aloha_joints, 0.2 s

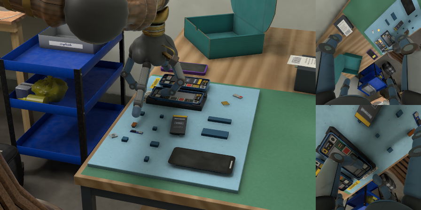R joints 13 82 -102 106 79 -80 -82, 531 115 34, -1 2 -100, -100 7 1, 44, tips 0 -32 163, 146 0 157, 0 31 163, -146 0 157. L joints -38 110 79 81 -109 -104 42, 738 284 449, 0 0 -100, 0 -100 0, 195, tips 0 110 179, 110 0 179, 0 -110 179, -110 0 179. Torso joints 337. Camera 794 -1040 629, -19 86 -47, 98 22 1
[-0.663, 1.919, 1.370, 1.422, -1.894, -1.807, 0.738, 1.00, 0.000, 0.110, 0.179, 0.110, 0.000, 0.179, 0.000, -0.110, 0.179, -0.110, 0.000, 0.179, 0.222, 1.431, -1.782, 1.844, 1.380, -1.388, -1.424, 0.22, 0.000, -0.032, 0.163, 0.146, 0.000, 0.157, 0.000, 0.031, 0.163, -0.146, 0.000, 0.157, 0.337]

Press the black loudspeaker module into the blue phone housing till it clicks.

[-0.663, 1.919, 1.370, 1.422, -1.894, -1.806, 0.738, 1.00, 0.000, 0.110, 0.179, 0.110, 0.000, 0.179, 0.000, -0.110, 0.179, -0.110, 0.000, 0.179, 0.208, 1.439, -1.794, 1.880, 1.372, -1.396, -1.372, 0.24, 0.000, -0.033, 0.163, 0.146, 0.000, 0.158, 0.000, 0.034, 0.163, -0.146, 0.000, 0.158, 0.338]
